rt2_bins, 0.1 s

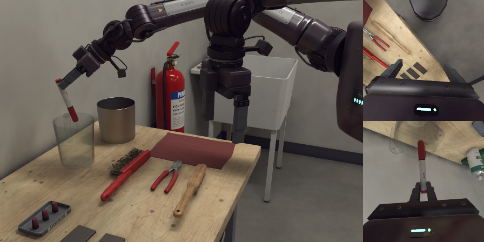R 752 -529 260, 76 -16 -63, 20 98 0, 15. L 512 -28 289, 0 0 -100, 0 100 0, 110. Camera 860 586 582, -36 -85 -38, -92 39 1

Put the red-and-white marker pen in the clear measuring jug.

0 128 127 113 128 128 128 255 128 128 128 128 128 128 0
